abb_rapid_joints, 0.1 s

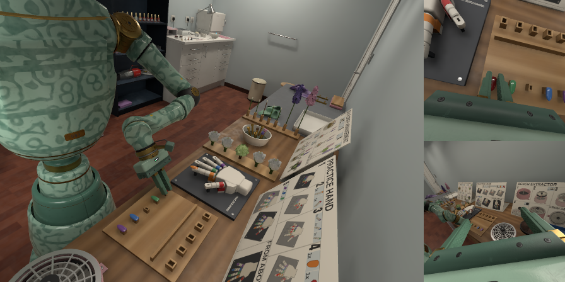R joints -37 53 60 130 -69 59 -65, 370 -356 361, 69 70 -20, 72 -70 5, 110. L joints 53 34 -87 117 47 -109 -52, 438 127 35, 59 10 -80, 15 -99 -1, 13. Torso joints 344. Base. Camera 802 -255 572, -44 73 -53, 78 60 18
T_ROB_R: MoveAbsJ [-37.1,53.5,60.2,129.9,-69.5,59.4,-65.3], vmax, fine, tool0;
T_ROB_R: g_MoveTo 110.0;
T_ROB_L: MoveAbsJ [53.4,33.5,-87.5,117.1,47.0,-109.0,-51.9], vmax, fine, tool0;
T_ROB_L: g_MoveTo 12.8;
Set_torso [344.2];
Set_base [0.0,0.0,0.0];

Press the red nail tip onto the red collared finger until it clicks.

T_ROB_R: MoveAbsJ [-37.0,53.5,60.4,129.9,-69.4,59.5,-65.2], vmax, fine, tool0;
T_ROB_L: MoveAbsJ [54.7,33.7,-87.8,118.0,48.5,-110.0,-51.0], vmax, fine, tool0;
T_ROB_L: g_MoveTo 0.0;
Set_torso [343.1];
Set_base [0.0,-0.1,0.0];
